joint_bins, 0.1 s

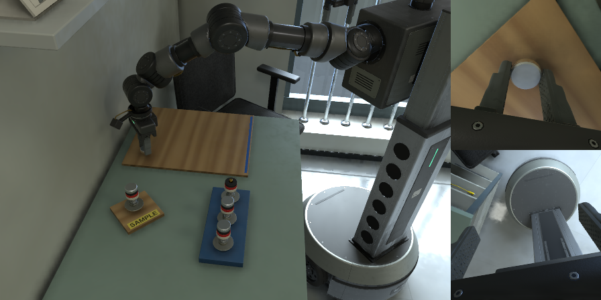R joints 140 -5 -93 112 -60 42 -142, 312 56 1075, 0 0 -100, 0 -100 0, 110. L joints -44 115 -29 59 -21 47 6, 303 836 822, 0 0 -100, 100 -2 0, 32. Torso joints 637. Base. Camera -642 1152 1616, 64 -42 -64, -53 -85 2

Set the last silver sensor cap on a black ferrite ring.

128 128 128 128 128 128 128 255 151 134 101 147 137 121 123 60 128 128 128 128
